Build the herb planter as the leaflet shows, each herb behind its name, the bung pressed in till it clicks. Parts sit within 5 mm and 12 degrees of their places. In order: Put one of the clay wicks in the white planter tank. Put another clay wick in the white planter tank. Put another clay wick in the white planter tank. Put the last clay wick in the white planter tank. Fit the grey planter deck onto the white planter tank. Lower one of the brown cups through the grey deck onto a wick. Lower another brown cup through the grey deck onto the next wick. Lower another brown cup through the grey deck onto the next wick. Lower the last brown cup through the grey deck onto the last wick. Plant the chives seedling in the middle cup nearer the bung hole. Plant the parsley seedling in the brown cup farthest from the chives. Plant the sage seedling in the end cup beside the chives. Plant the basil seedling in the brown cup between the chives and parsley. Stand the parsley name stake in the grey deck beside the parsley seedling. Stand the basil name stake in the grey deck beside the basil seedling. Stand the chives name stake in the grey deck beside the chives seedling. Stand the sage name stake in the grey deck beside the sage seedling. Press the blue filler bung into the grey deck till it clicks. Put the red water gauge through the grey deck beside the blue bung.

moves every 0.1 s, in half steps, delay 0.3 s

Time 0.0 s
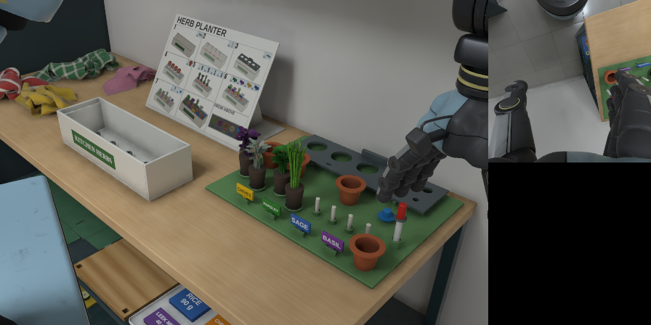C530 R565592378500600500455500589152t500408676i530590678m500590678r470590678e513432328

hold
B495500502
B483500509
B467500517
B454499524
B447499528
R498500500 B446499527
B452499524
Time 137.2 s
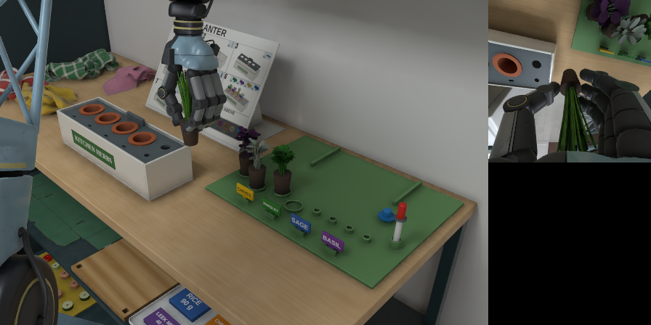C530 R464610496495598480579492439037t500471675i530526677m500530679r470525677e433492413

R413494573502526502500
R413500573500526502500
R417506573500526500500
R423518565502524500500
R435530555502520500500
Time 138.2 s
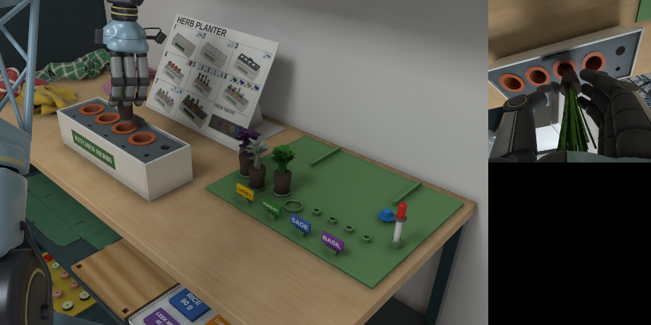C530 R425615529488598484547491412036t500471675i530526677m500530679r470525677e418510432

R502502500
hold
R500500500
hold
R500506500500500502500
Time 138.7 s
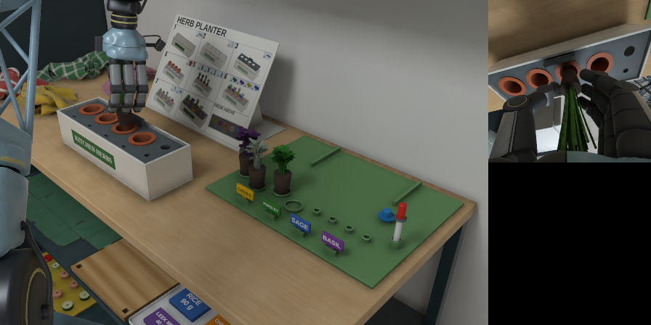C530 R425617529488598485547492412036t500471675i530526677m500530679r470525677e418510432

R498518502502500504500
R500534502
R500540500
R500538498
R500530500
R502520500
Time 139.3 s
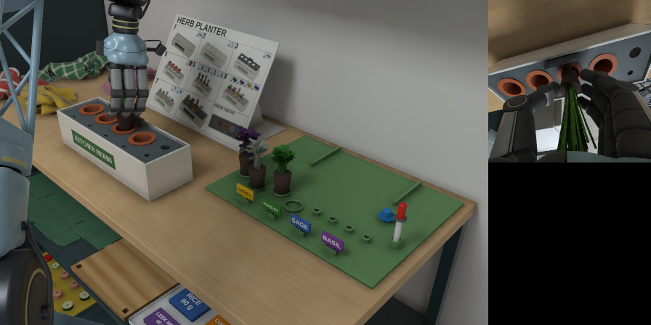C530 R425623530486598485547493412036t500471675i530526677m500530679r470525677e419512434

R502512500t500503499m500495498
R500506500t500501500m500498500
Rt500499500m500501500
Ri500501500r500501500
Rt500499500i500502500m500501500r500502500
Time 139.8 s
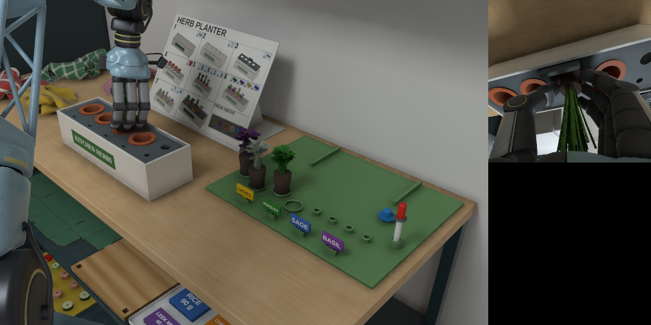C530 R425628530486598485547494412037t500471675i530526677m500531678r470525677e419514435

Rt500499500m500501500
Rt500497500i500504500m500503500r500504500
Rt500492500i500507500m500506499r500508500
Ri500507501m500505500r500509501
Ri500506501m500502500
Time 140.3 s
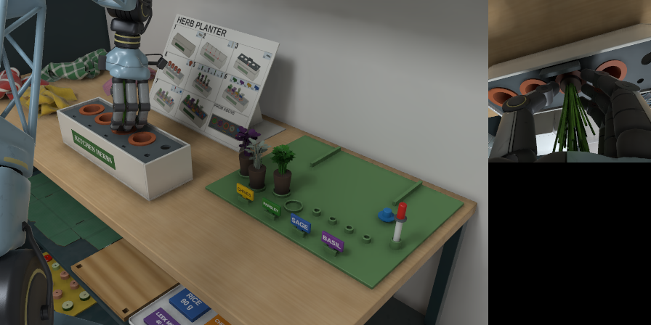C530 R425628530486598485547494412042t500468676i530529677m500534679r470528677e419514435

hold
hold
hold
hold
hold
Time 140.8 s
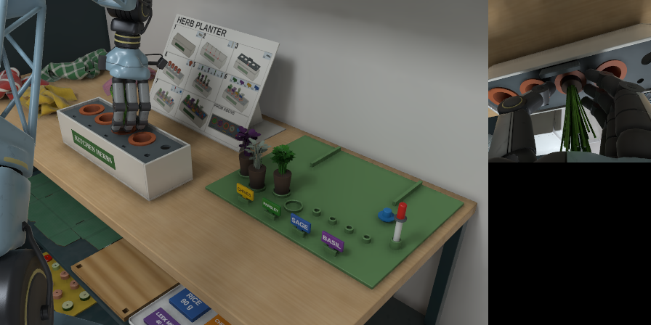C530 R425628530486598485547494412052t500461676i530536678m500537679r470536678e419514435

hold
hold
hold
R500484500
R500466500
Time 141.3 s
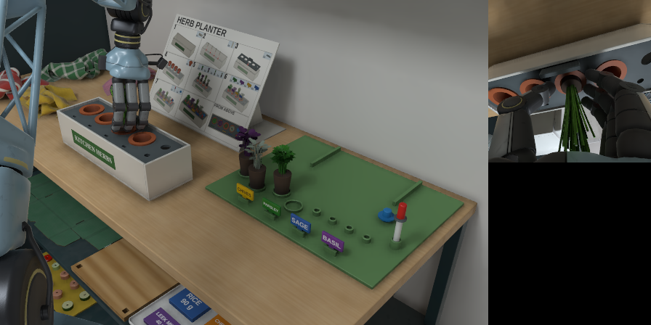C530 R425628530486598485547494412052t500461676i530536678m500537679r470536678e419514435

R500436500
R500414498
R502400498
R502398498
R502408500
R504422498
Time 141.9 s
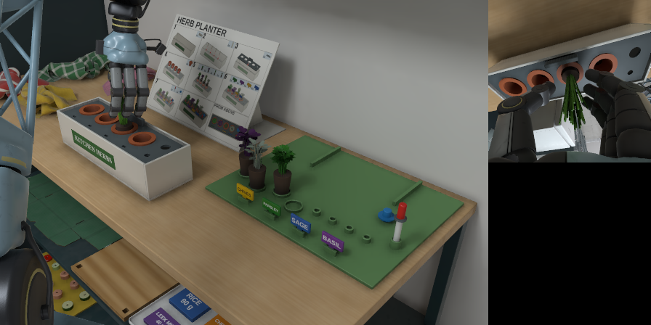C530 R425614530486598486547494412052t500461676i530536678m500537679r470536678e419508430

R518440488500502500500
R538460477500504498500
R563486461502506496500
R581508451502508494500t500499500i500502500m500501500r500502500
R591524443504508494500t500495500i500506500m500505500r500505500
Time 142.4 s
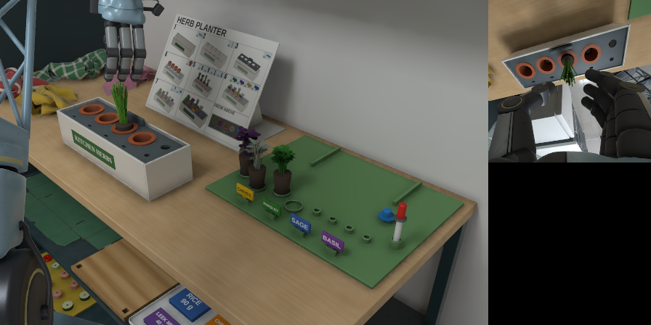C530 R427594528486598486546494411052t500461676i530536678m500537679r470536678e421502424

R593532443504508494500t500492500i500508500m500508500r500508500
R593536443504508492500i500507500
R593536445504508492500
R591538445502508492500
R593538445502510492500
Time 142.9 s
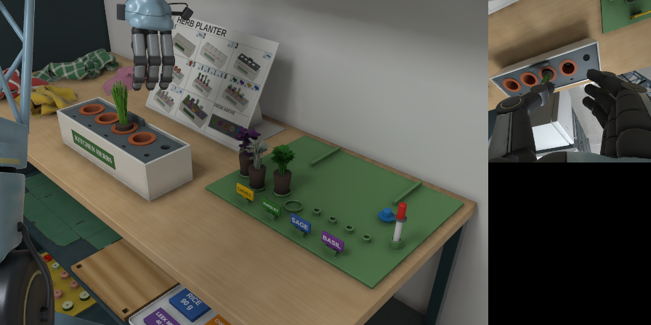C530 R449598515490599490540495408062t500457676i530542678m500542679r470541678e426493415

R595540447502510492500
R595538449504508492500
R599534451502508492500
R599530453502510492500
R603526459502510494500
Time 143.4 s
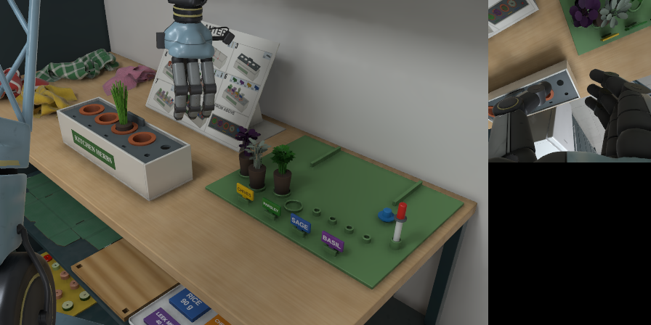C530 R475609499496600494531496405068t500454676i530544678m500544679r470544678e432490410

R605520463500508494500
R608510471498508496500
R608504479498508496500
R600508485500508496500
R582518491500506498500
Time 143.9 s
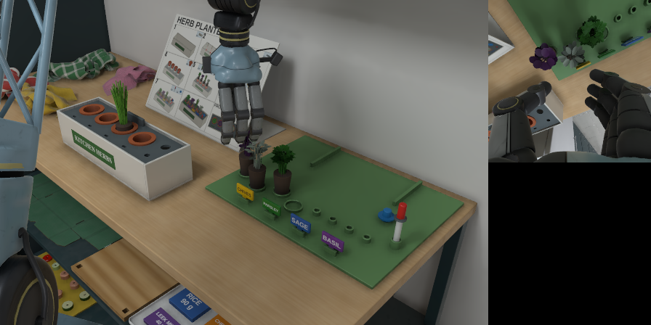C530 R502615489500600495524495403068t500454676i530544678m500544679r470544678e441491411

R552526497
R526528500498502498500e520514514
R508522500e510508508
R500514500
hold
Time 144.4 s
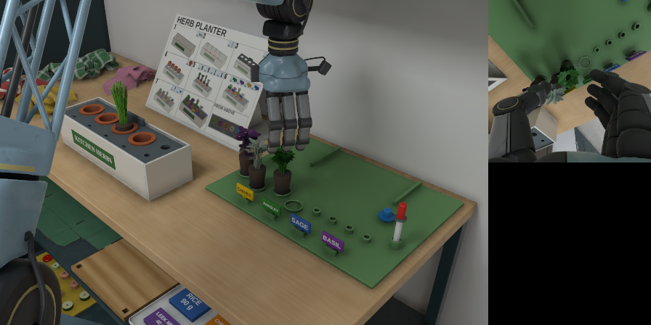C530 R520619487501600494519494402068t500454676i530544678m500544679r470544678e450497416

hold
hold
R498510502
R498522506
R498534506
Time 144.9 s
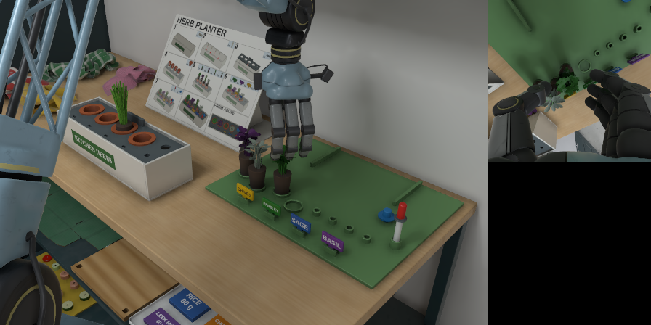C530 R520621487502600494519493402068t500454676i530544678m500544679r470544678e450497417

R500542502
R500552498
R500556500t500502500i500498500m500498500r500498500
R500552500t500505500i500495500m500495500r500495500
R500544500
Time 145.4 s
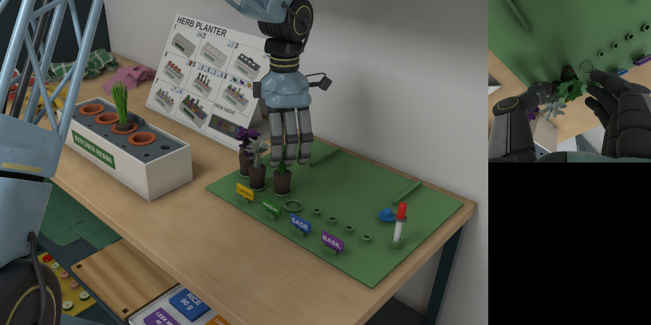C530 R520629488502600493519493402068t500454676i530544678m500544679r470544678e451501421

R500534500t500505500i500495500m500494500r500495500
R500526500t500501500i500499500m500499500r500499500
R500516498t500504499i500498500m500498499r500498499
R500508500t500501500m500498500r500498500
R500502500i500499500m500498500r500499500
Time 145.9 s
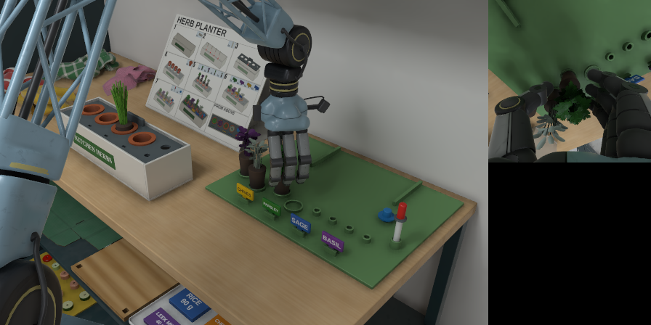C530 R520641488502600493519493402058t500458676i530539678m500539679r470539678e453505425

Rt500503500i500498500m500497500r500498500
R500500500i500497500r500498500
Rt500506500i500494500m500494500r500495500
Rr500495500
Rt500504500i500495500m500495500r500495500
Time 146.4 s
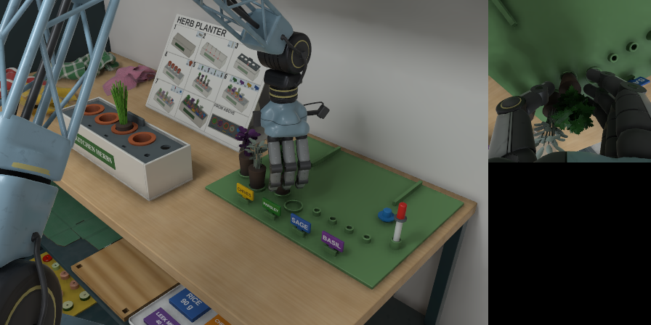C530 R520643488502600494519493402052t500461676i530537678m500536678r470537678e453506425

Rt500504500i500495500m500495500r500495500
Rt500504500i500495500r500495500
Rt500504500
Rt500502500i500499500r500499500
Rt500504499i500499500m500497499r500499500
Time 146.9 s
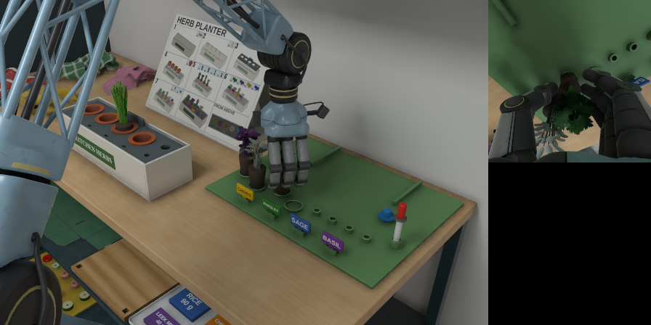C530 R520643488502600494519493402038t500467676i530529678m500529678r470529678e453506426

Rt500504499m500496499
Rt500506499i500498500m500495499r500498500
hold
Rm500494499r500498500
Ri500498499r500498499
hold
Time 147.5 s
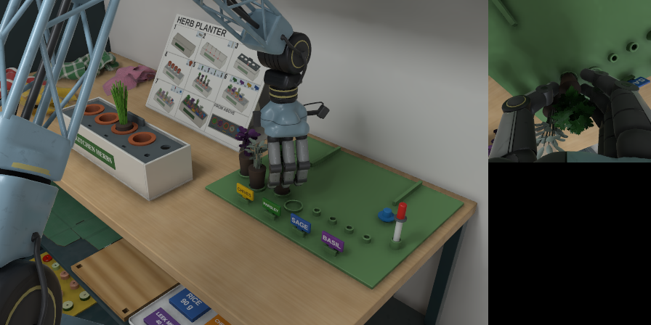C530 R520643488502600494519493402036t500470675i530527678m500529678r470526678e453506426

R500498500t500502500i500499500m500495499
R500486500i500501501r500501501
R500472500
R500456498t500502499
R502444494500498500500m500496499
R506424484502494498500t500501500r500501500
R506406476504488494500
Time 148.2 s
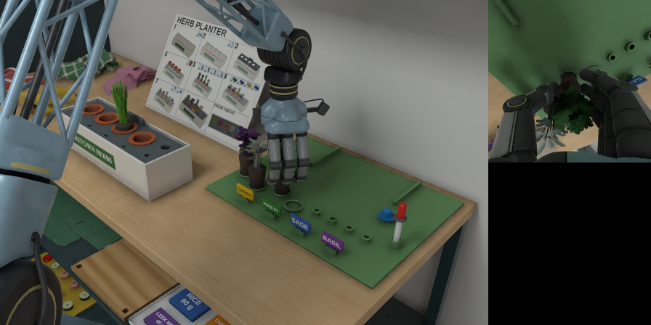C530 R520638488502600494519494402036t500469676i530526678m500529679r470526678e452503423

R496400472504480492500
R482404478504476492500
R456416495504474494500i500501500
R432426515504472494500
R414440535500474496500
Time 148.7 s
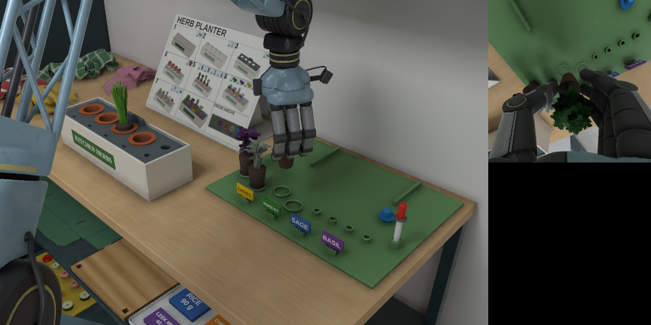C530 R520617483506600497529496404037t500468676i530526678m500528678r470527678e447490409

R407450549500476498500
R407460559498480500500
R409464561498480502500
R409470565498480502500
R411474567500482502500
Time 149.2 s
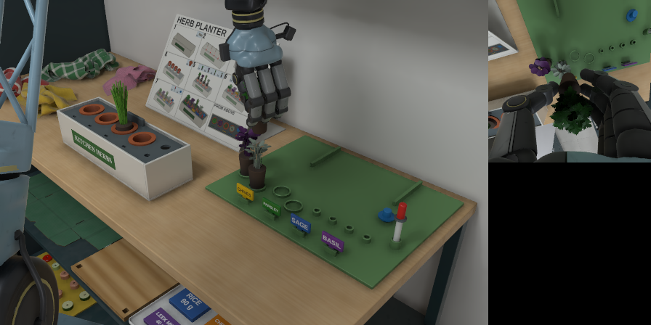C530 R501601490510599502550497413037t500468676i530527678m500528678r470527678e437484400

R409478569498482502500
R409480569498482502500
R409484569498482502500
R409486569498484502500
R409488569498484502500
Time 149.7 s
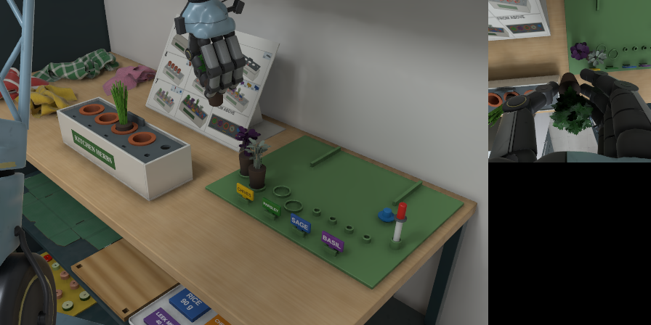C530 R475593509509600502565495424037t500468676i530527678m500528678r470527678e430487406

R407492569498484504500
R407496567498482504500
R407500567498482502500
R403506565498484502500
R401510561498484502500
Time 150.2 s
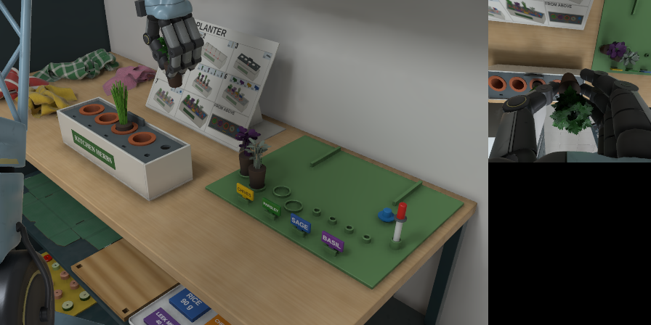C530 R451590527507600500576495435037t500468676i530527678m500528678r470527678e424495417

R403516559498482502500
R403524557496482502500
R403534551496484502500
R403540547498484502500
R405548541498484504500
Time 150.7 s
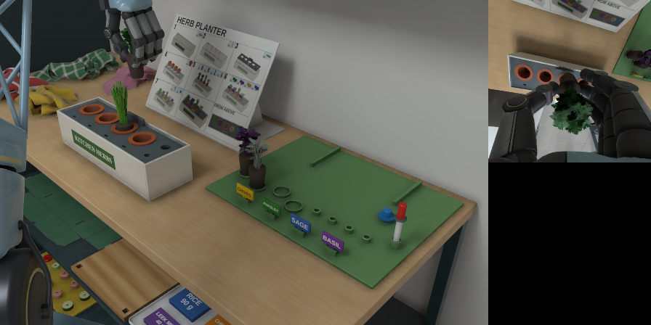C530 R428592542506600498584494446037t500468676i530527678m500528678r470527678e416509431

R409556537498486504500
R422566529498488502500
R438568521500490500500
R462556513500494500500
R482542508500496502500
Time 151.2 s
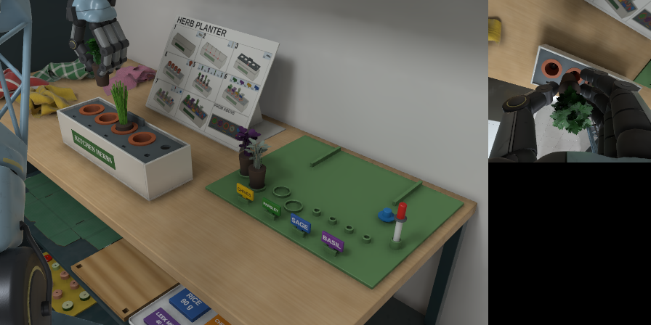C530 R404605553505600495591493459037t500468676i530527678m500528678r470527678e407526442

R494526502
R498514498
R500504498
hold
hold
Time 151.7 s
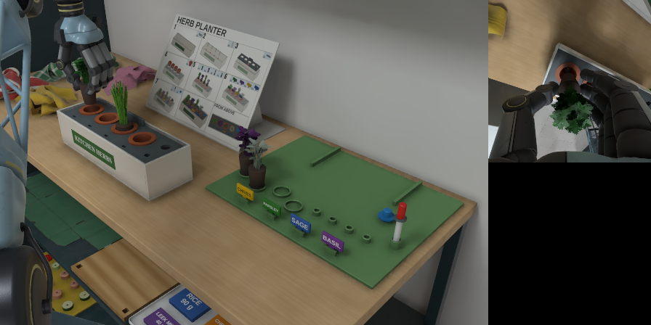C530 R397617556505600495593493463037t500468676i530527678m500528678r470527678e405532445

R502516500504500498500
R504534502508500498500
R502542500
R502538500
R502536500
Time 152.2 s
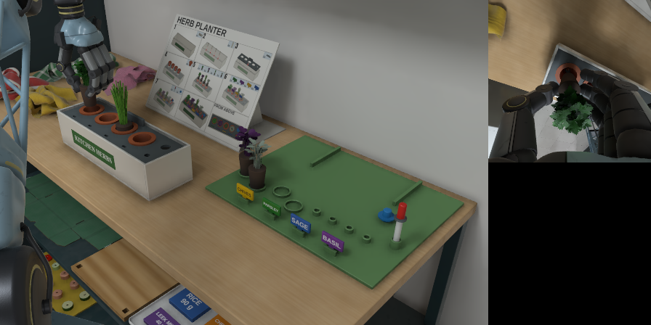C530 R397620556506600497593494463037t500468676i530527678m500528678r470527678e404530444

R500530500
R500520500
R500512500m500498500
Rt500501500m500499500
Rt500499500m500501500
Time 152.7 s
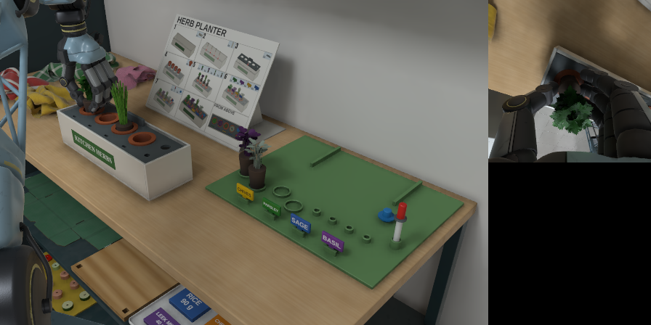C530 R397629556506600499593494463037t500468676i530527678m500528678r470527678e403532445

Rt500498500i500501500r500501500
Ri500502500m500501500r500502500
Rt500497501m500501500
Rt500495501i500504500m500504500r500504500
Rt500490501i500507500m500508500r500508500
Rt500485500i500510500m500512500r500510500
Rt500480500i500512500m500514500r500512500
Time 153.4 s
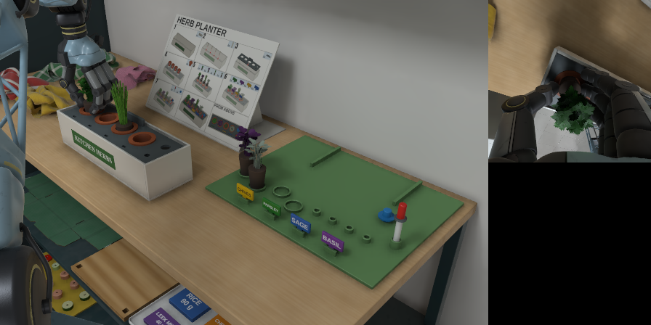C530 R397629556505600499593495463039t500468676i530529678m500530678r470529678e404532445

Rt500481500m500508500
Rt500484500i500509500m500503500
Rt500484500i500509500r500505500
Rt500485500i500510501r500504500
Rt500485500i500511501m500499500
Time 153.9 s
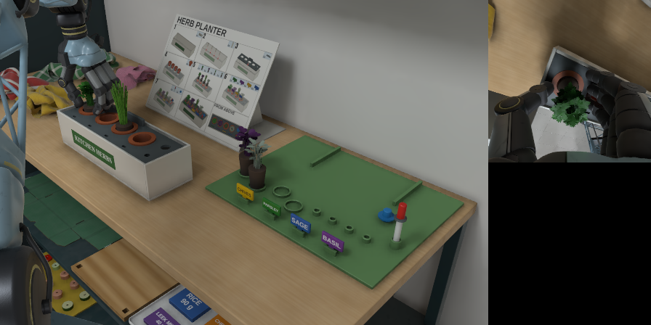C530 R397629556506600499592494462064t500457675i530537677m500544678r470541678e404532445

Rt500485501i500512501r500501500
Rt500484501i500513501r500499500
hold
R498506504i500513502
R498504504t500483502i500513502
R498492504i500514502
R498476504
R496446504t500484501i500501500
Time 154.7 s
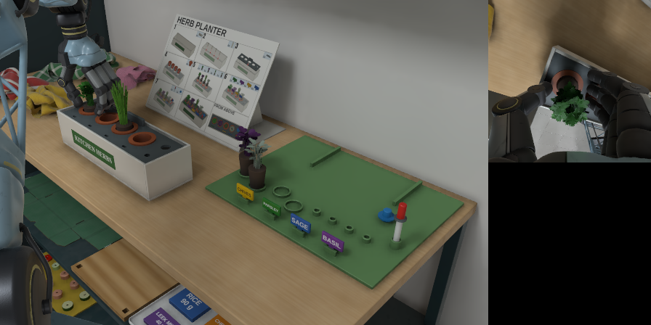C530 R397629556506600499592494462064t500456675i530540677m500543678r470543678e403532445

R496424502t500494500i500492499
R502418500t500509499i500491499
R506426498t500513499
R516426494t500512500i500497500
R534422484t500507500
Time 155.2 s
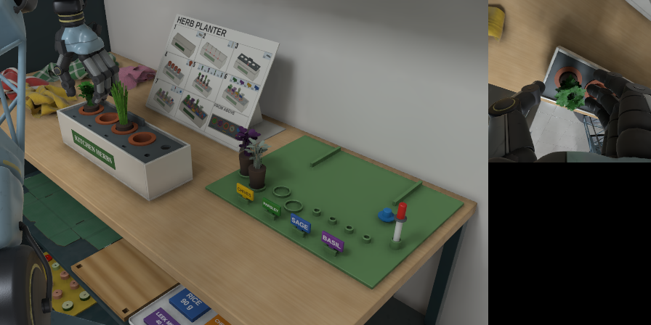C530 R397615556506600499593494463077t500443676i530546678m500543678r470543678e404528443

R560430471498498500500
R581444461e543438463
R593462453498496498500
R599472451t500499500i500501500m500501500r500501500
R597484447500498500500
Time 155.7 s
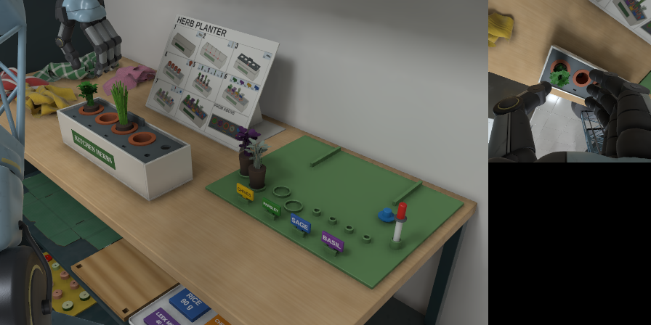C530 R406599552506600499593494463066t500454676i530543678m500543678r470543678e410517437

R599492445500498500500
R601500443i500501500
R597506443498498498500
R595510443498496498500
R595512441
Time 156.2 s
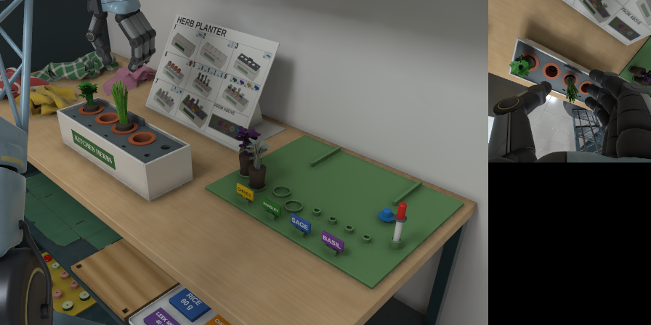C530 R434594537506600499594494466067t500454676i530544678m500544678r470544678e421502425

R597514439500498500500
R595518441500498500500
R593520441
R593524441500498498500
R593524441
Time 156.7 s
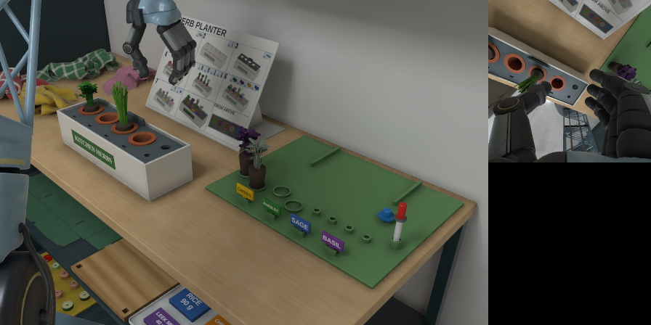C530 R456597523506600499595494468067t500454676i530544678m500544678r470544678e430493415

R593524441498498500500
R593526443498498500500
R595532443498498500500
R593534445500498500500
R591538449500498500500
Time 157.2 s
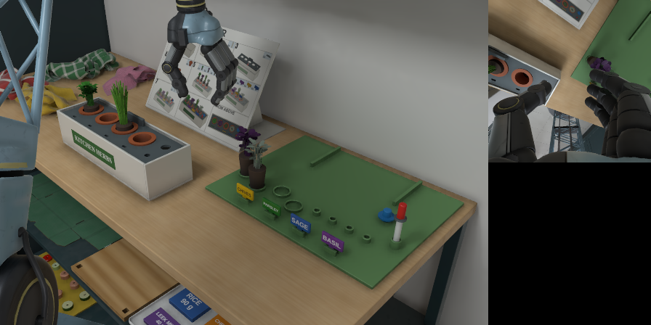C530 R480603508506600499595493470067t500454676i530544678m500544678r470544678e439489409

R579546457
R560554469498498500500
R536550482
R516538492
R504522496
